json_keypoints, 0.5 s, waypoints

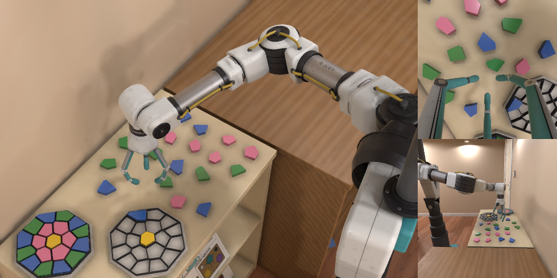R 615 -126 44, 0 1 -100, -51 86 1, 47, tips 0 -30 200, 26 15 200, -26 15 199. Base. Camera 54 676 1418, 26 -57 -78, -90 -43 1
{"arm": {"points": [615.5, -127.6, 163.7, 632.4, -155.4, 43.4, 598.3, -97.4, 44.0], "thumb": [0.0, -29.9, 199.5], "index": [26.2, 14.8, 199.8], "middle": [-26.1, 15.1, 199.5]}, "base": [0.0, 0.0, 0.000]}

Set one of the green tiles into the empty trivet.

{"arm": {"points": [649.7, -228.2, 150.8, 659.3, -260.7, 30.9, 641.2, -195.8, 30.7], "thumb": [0.0, -30.0, 199.5], "index": [26.2, 14.9, 199.7], "middle": [-26.1, 15.2, 199.4]}}
